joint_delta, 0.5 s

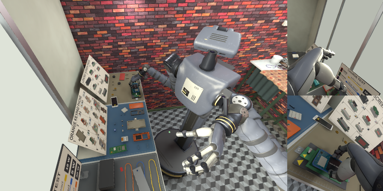R joints -26 2 70 122 46 -80 -30, 188 -538 908, 1 0 -100, 91 -42 1, 42, tips 14 20 124, 23 75 125, 7 78 125, -10 43 57, -22 41 52. L joints 73 68 -33 144 -142 88 -60, 483 245 1409, 80 -46 -38, -58 -73 -35, 96, tips 15 12 123, 21 -106 124, 4 -106 125, -13 -107 122, -28 -104 102. Torso joints 800. Base. Camera 678 314 1805, -40 -57 -72, -83 56 1

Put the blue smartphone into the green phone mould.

R504481500497495526491486t502516497i499494499m500491498r500499501l500500500 L500501500500500499500500 B500500500
